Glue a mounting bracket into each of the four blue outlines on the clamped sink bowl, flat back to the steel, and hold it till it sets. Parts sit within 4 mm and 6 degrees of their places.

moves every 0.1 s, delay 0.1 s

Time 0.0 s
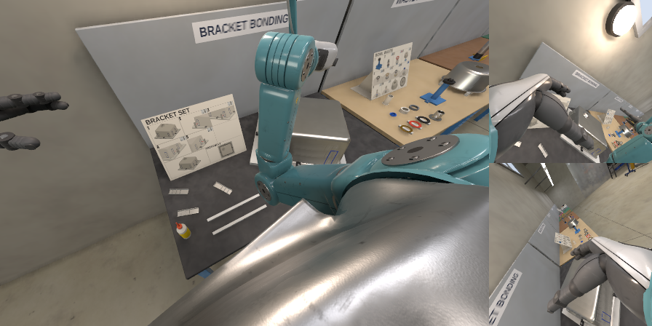C551 R537541369489524596598519506096t515488623i521606624m504606625e523597311 L426541305592515536537494407096t515512623i521394624m504394625e396586214 E462552

hold
E510499
E535496
E568493
E597490
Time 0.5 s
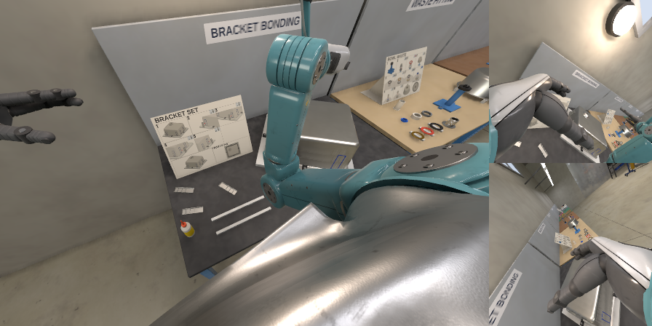C551 R554541363502524597598519493096t515488623i521606624m504606625e532597307 L436542314596515524525494403096t515512623i521394624m504394625e394586227 E469551

E612488
E610489
E589491
E555494
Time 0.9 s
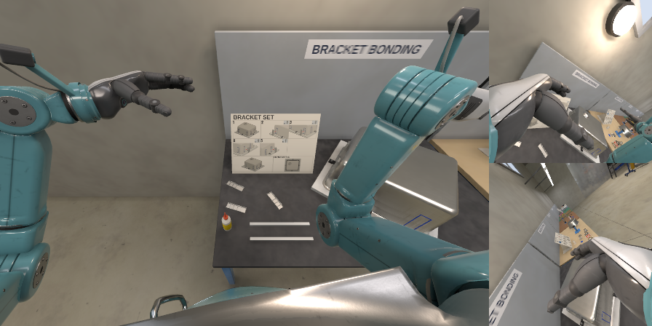C548 R607542325545524586585519450096t515488623i521606624m504606625e562598285 L479542334596515478479494402096t515512623i521394624m504394625e403587275 E496549

hold
hold
hold
hold
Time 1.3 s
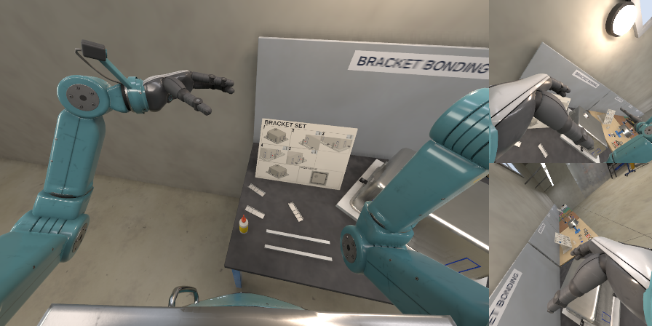C547 R615542315553524581580519443096t515488623i521606624m504606625e567598279 L489543335594515470470494405096t515512623i521394624m504394625e408587284 E501548

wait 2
L500513497498496503500t500498501i500502501m500503500
L500528494496491507500t500492501i500508501m500508500
L500543490496487510500t500489501i500511501m500512500
L500552488496484512500t500494500i500505500m500511500
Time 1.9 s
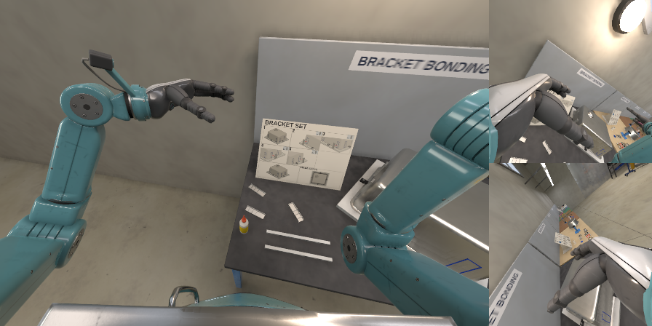C547 R615542315553524581580519443096t515488623i521606624m504606625e567598279 L489551334595521477479489403091t515506624i521401626m504400625e404590277 E501548

L501557486496483513500t500495500i500504500m500505500
L501557486498484512500t500497500m500501500
L500558487500486510500t500488501i500508501m500503500e506524460
L500558487500487509500t500499500i500499500m500501500
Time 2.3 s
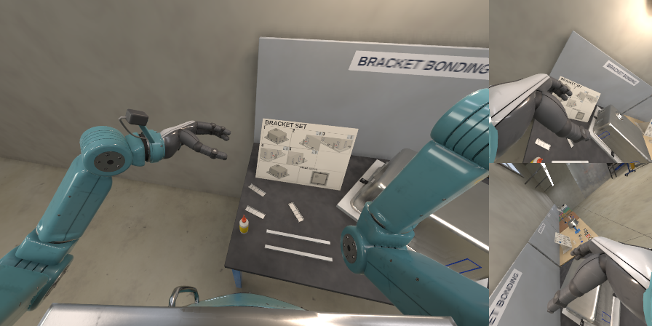C547 R615542315553524581580519443096t515488623i521606624m504606625e567598279 L489576329593537499506484401078t515499624i521407626m504407625e403599261 E501548

L500558487501487508500t500493500i500503500m500503500
L500558487503489507500t500504499i500499499m500499500
L499559487503490505500t500503500m500499500
L499559488504491504500m500499500
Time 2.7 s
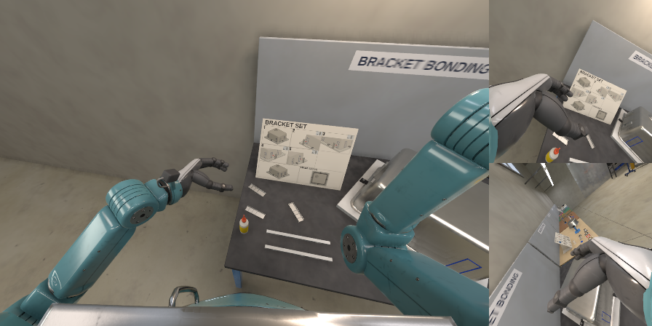C547 R615542315553524581580519443096t515488623i521606624m504606625e567598279 L488601324587546516524488404072t515495624i521409625m504409625e408607239 E501548

L499559488504493503500
L498560488504494502500
L498560489505496500500
L498560490505498498500
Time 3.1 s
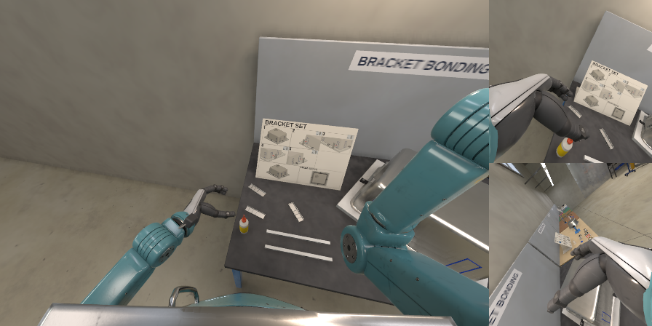C547 R615542315553524581580519443096t515488623i521606624m504606625e567598279 L488627319584547528534495406075t515498625i521408625m504408625e416609221 E501548

L497560491505499497500
L497558492504500495500
L497548494503502495500
L497536497503503496500
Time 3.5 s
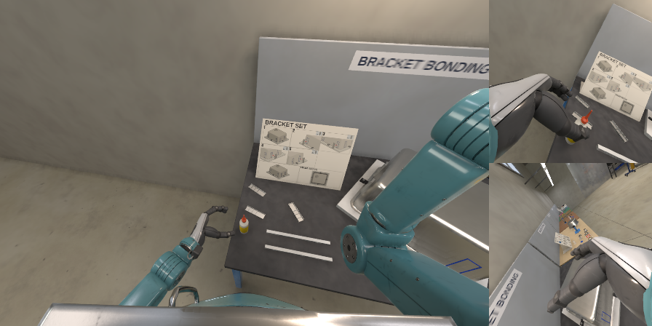C547 R615542315553524581580519443096t515488623i521606624m504606625e567598279 L487652316586540531534499406075t515498625i521408625m504408625e420610220 E501548

L498520499
hold
hold
hold
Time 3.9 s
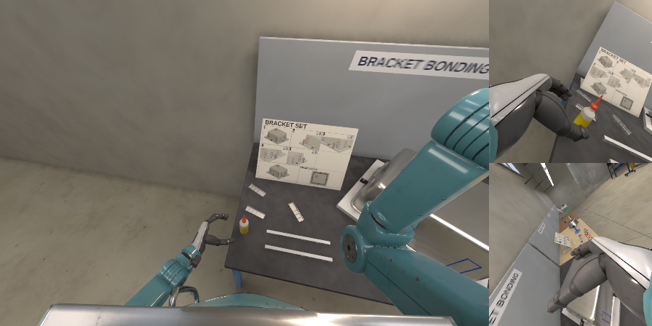C547 R615542315553524581580519443096t515488623i521606624m504606625e567598279 L486659315588537530532500405075t515498625i521408625m504408625e420610223 E501548

L509506505t500498500i500504500m500503500
L517512510t500496500i500506500m500505500
L521513512i500506500m500505500
L521512511t500496500i500505500m500505500
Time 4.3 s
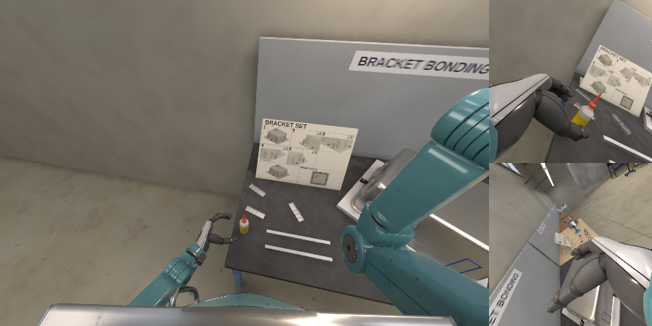C547 R615542315553524581580519443096t515488623i521606624m504606625e567598279 L491663318588537530532500405069t515496625i521413625m504412625e426613227 E501548

L520510509499500500500t500496500m500504500
L517508507
L512506505t500501500m500501500
L508504503t500496500i500504500m500502500
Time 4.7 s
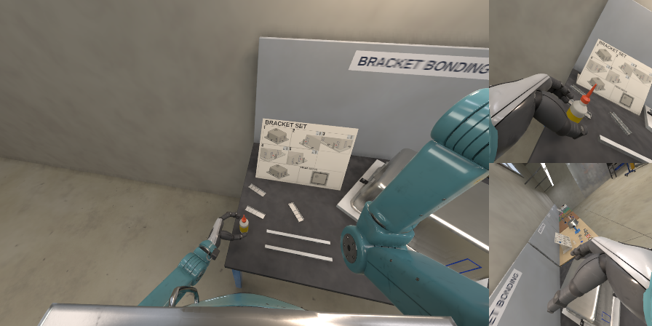C547 R615542315553524581580519443096t515488623i521606624m504606625e567598279 L499667321588537530532500405061t515492625i521417625m504416625e433614232 E501548

L504502502t500499500i500500501m500501500
L501501500t500497500i500501500m500501500
Lt500499500i500498500m500499500
hold
Lt500498500i500503500m500503500
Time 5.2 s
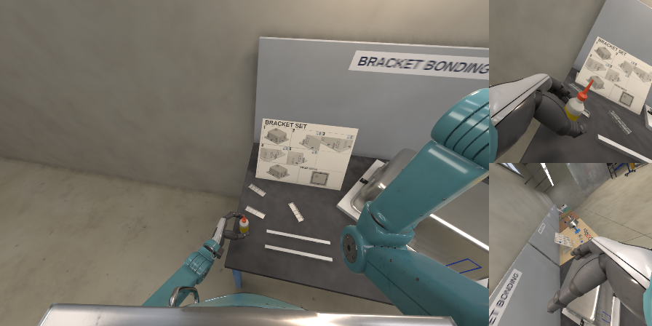C547 R615542315553524581580519443096t515488623i521606624m504606625e567598279 L501667322588537530532500405058t515490625i521417625m504417625e434614232 E501548

Lt500496500i500505500m500505500
Lt500496500i500505500m500505500
Lt500496500i500505500m500505500
Lt500496500i500505500m500505500
Lt500496500i500505500m500505500
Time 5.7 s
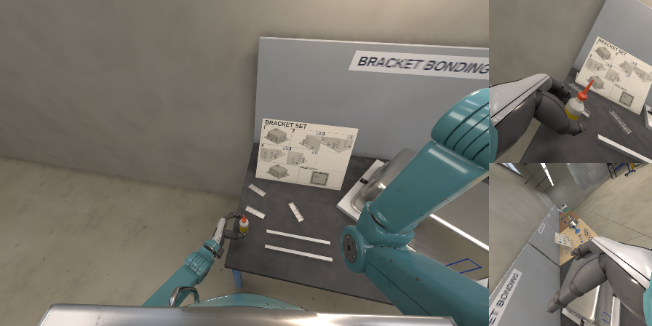C547 R615542315553524581580519443096t515488623i521606624m504606625e567598279 L501667322588538530532500405047t516485625i521424625m504423625e434614232 E501548

Lt500496500i500505500m500505500
Lt500495500i500505500m500505500
Lt499495500i500505500m500505500
Lt499495500i500505500m500505500
